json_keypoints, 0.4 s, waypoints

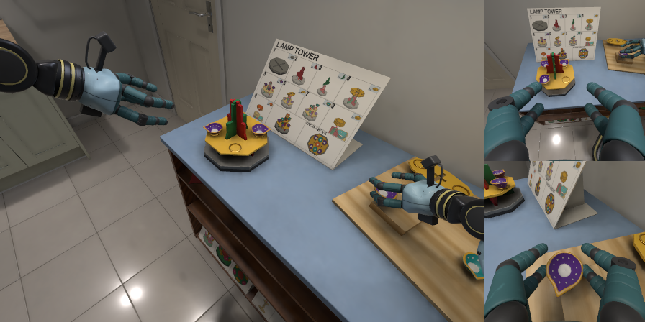R 522 -339 894, 78 25 -57, 31 -95 0, 47, tips 19 -31 131, 19 32 131, -19 32 131, -19 -32 131. L 547 205 1095, 53 -62 -57, -76 -64 -1, 64, tips 19 40 131, 19 -40 131, -19 -40 131, -19 40 131. Base. Head 3 45. Camera 134 4 1352, 70 4 -71, 5 -100 0
{"right": {"points": [428.4, -368.6, 963.1, 511.6, -306.5, 894.1, 532.2, -370.5, 894.1], "thumb": [18.6, -31.5, 131.4], "index": [18.6, 32.0, 130.7], "middle": [-18.6, 31.5, 131.0], "ring": [-18.6, -31.8, 130.7]}, "left": {"points": [483.1, 279.5, 1164.0, 514.9, 177.8, 1094.8, 578.7, 231.7, 1095.4], "thumb": [18.6, 39.8, 131.3], "index": [18.6, -40.0, 131.1], "middle": [-18.6, -40.3, 130.7], "ring": [-18.6, 40.1, 131.2]}, "base": [0.0, 0.0, 0.000], "head": [0.053, 0.786]}

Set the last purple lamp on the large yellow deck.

{"right": {"points": [428.1, -368.3, 963.5, 511.3, -306.2, 894.5, 532.0, -370.4, 894.6], "thumb": [18.6, -31.4, 131.4], "index": [18.6, 32.1, 130.6], "middle": [-18.6, 28.8, 130.7], "ring": [-18.6, -29.1, 130.9]}, "left": {"points": [482.7, 279.8, 1164.1, 514.5, 178.1, 1095.0, 578.4, 231.9, 1095.6], "thumb": [18.6, 40.0, 131.3], "index": [18.6, -40.0, 131.4], "middle": [-18.6, -40.4, 130.7], "ring": [-18.6, 40.3, 131.2]}, "base": [0.2, -0.2, 0.049]}
